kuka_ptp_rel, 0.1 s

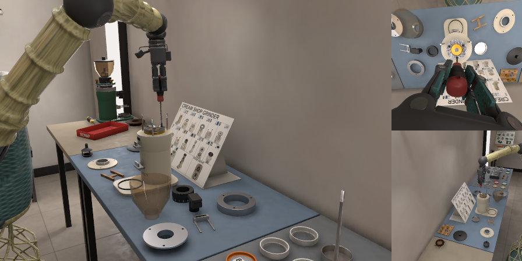R joints 145 30 54 101 -47 -82 71, 674 -100 396, 3 -1 -100, 32 95 0, 30. Torso joints 508. Base. Camera 151 -1365 594, 46 85 -27, 88 -48 -1

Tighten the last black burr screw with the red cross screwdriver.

PTP_REL {A1 1.84, A2 -1.68, A3 -2.92, A4 -0.17, A5 2.28, A6 1.35, A7 10.47}
GRIP(0.0)
